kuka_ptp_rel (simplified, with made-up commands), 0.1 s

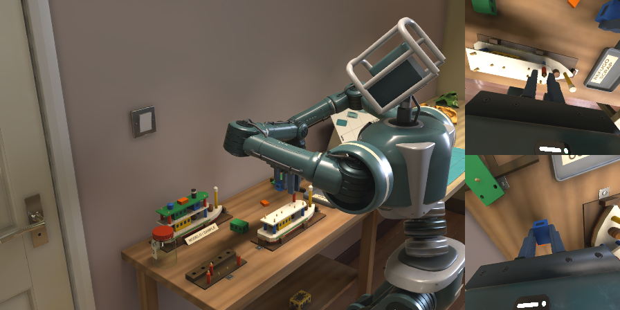R joints 103 20 -118 85 -75 68 -27, 503 -88 72, 0 0 -100, -100 7 0, 26. L joints 103 18 -102 109 99 -79 89, 374 13 127, 1 1 -100, 1 -100 -1, 20. Torso joints 351. Base. Camera -479 1213 817, 64 -68 -36, -73 -68 -2

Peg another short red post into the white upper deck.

R: PTP_REL {A1 0.59, A2 -0.26, A3 0.61, A4 1.37, A5 -0.23, A6 0.59, A7 -2.32}
R: GRIP(0.5)
L: PTP_REL {A1 0.61, A2 2.93, A3 0.03, A4 1.88, A5 0.24, A6 -0.45, A7 1.29}
